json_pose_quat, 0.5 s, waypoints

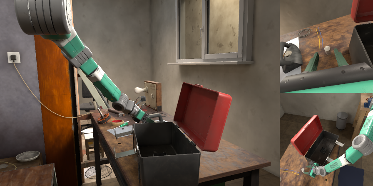R 440 -479 96, -6 -80 -59, -100 7 0, 50. Base. Camera -638 -32 429, 94 -32 -14, -33 -94 -3
{"arm": {"position": [0.440, -0.479, 0.096], "rotation": [0.331, 0.607, -0.654, 0.308], "gripper": 0.050}, "base": [0.000, 0.000, 0.000]}

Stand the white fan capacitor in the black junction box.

{"arm": {"position": [0.434, -0.526, 0.047]}}
